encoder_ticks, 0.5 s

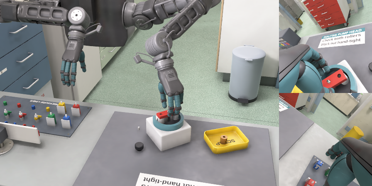R joints 107 11 -92 107 -111 90 -83, 451 89 177, 0 0 -100, 100 0 0, 96, tips 15 -12 123, 21 106 124, 4 106 125, -13 107 122. L joints -26 118 18 108 75 -62 80, 541 463 136, -3 -2 -100, -76 -65 3, 36, tips 14 -21 124, 24 -72 125, 6 -72 125, -10 -41 66. Torso joints 273. Camera 1470 642 753, -83 -25 -50, -27 96 -3
3262,2169,996,3268,786,3073,1103,96,15,-12,123,21,106,124,4,106,125,-13,107,122,1747,3388,2258,3274,2900,1338,2958,36,14,-21,124,24,-72,125,6,-72,125,-10,-41,66,273

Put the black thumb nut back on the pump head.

3262,2170,996,3268,786,3073,1103,96,15,-12,123,21,106,124,4,106,125,-13,107,122,1666,3483,2331,3218,2955,1367,2962,39,15,-20,124,24,-74,125,6,-73,125,-10,-41,66,273
